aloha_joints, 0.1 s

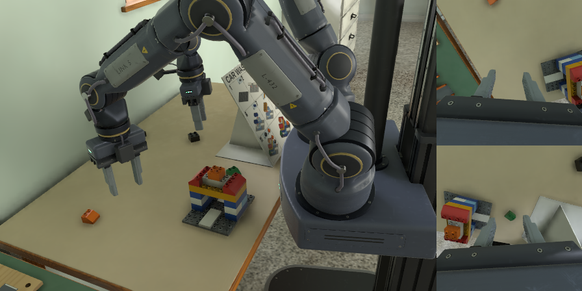R joints -21 30 2 106 -20 59 33, 398 -83 175, -9 0 -100, 7 -100 -1, 48. L joints -3 34 2 92 -25 58 -22, 502 199 160, 0 0 -100, -66 -75 0, 48. Torso joints 473. Base. Camera 141 846 639, 20 -85 -49, -98 -18 -7
[-0.058, 0.599, 0.037, 1.611, -0.442, 1.008, -0.383, 0.44, -0.367, 0.529, 0.038, 1.848, -0.353, 1.022, 0.573, 0.44, 0.473, 0.000, 0.000, 0.000]

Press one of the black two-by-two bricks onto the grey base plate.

[-0.058, 0.599, 0.037, 1.611, -0.443, 1.008, -0.382, 0.44, -0.219, 0.555, 0.024, 1.804, -0.402, 1.030, 0.303, 0.44, 0.473, 0.000, 0.000, 0.000]
